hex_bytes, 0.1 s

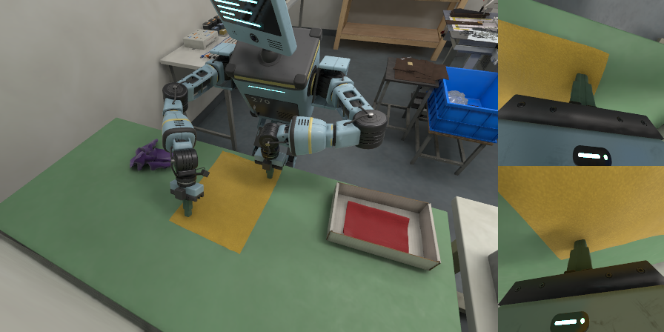R -261 735 457, -10 90 -42, 90 -9 -42, 0. L 49 738 626, 1 100 0, 92 -1 -39, 0. Base. Camera 751, -4 73 68, 100 5 0

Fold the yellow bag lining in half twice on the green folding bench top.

7FE8148037FB8027E4FEF8018008008067EA7DCFFD800800800
